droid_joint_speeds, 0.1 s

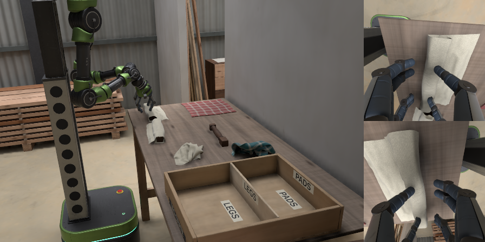R joints -38 -17 121 -21 -70 -137, 360 -36 50, -1 11 -99, -100 3 1, 38, tips 0 -28 145, 12 27 147, -12 27 147. L joints -29 -20 123 -14 -66 -150, 365 76 49, -2 -10 -99, 100 -4 -2, 38, tips 0 28 146, 12 -27 146, -12 -27 147. Torso joints 704. Base. Camera 104 -1969 685, 23 91 -35, 97 -26 -4

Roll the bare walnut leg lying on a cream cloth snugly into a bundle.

[0.13, 0.07, -0.04, 0.22, -0.07, -0.19, 0.69, 0.000, 0.000, 0.000, 0.000, 0.000, 0.000, 0.000, 0.000, 0.000, 0.04, 0.11, -0.08, 0.10, -0.13, -0.14, 0.69, 0.000, 0.000, 0.000, 0.000, 0.000, 0.000, 0.000, 0.000, 0.000, 0.000, 0.000, 0.000, 0.00]
